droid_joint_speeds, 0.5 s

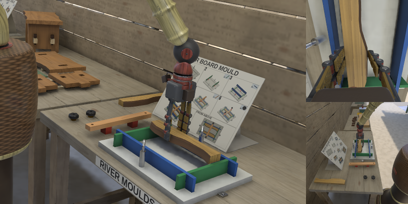R joints 45 40 39 66 0 36 49, 490 -457 929, -1 1 -100, -100 6 1, 53. Torso joints 419. Base. Camera -473 -1311 1464, 67 67 -32, 73 -67 10

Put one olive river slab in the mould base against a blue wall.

[0.00, 0.12, 0.01, -0.07, 0.01, -0.07, -0.01, 0.69, 0.000, 0.000, 0.000, 0.000]
